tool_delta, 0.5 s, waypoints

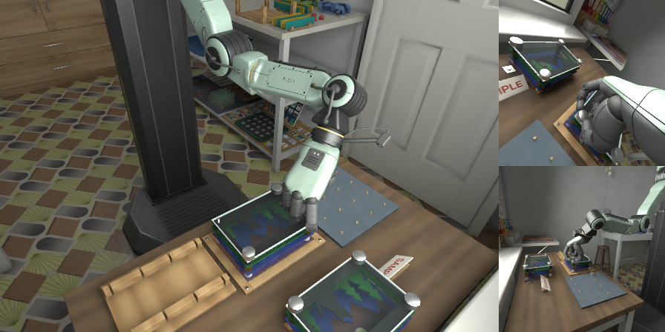R 129 515 485, 0 100 0, -61 0 -79, 1, tips 9 41 129, 36 70 130, 8 53 84, -13 50 75. Base. Camera 1304, 0 61 79, 100 -1 0

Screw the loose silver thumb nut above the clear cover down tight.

R500501501500500500499t513506496i492494496m500500500r500500499 B500500500
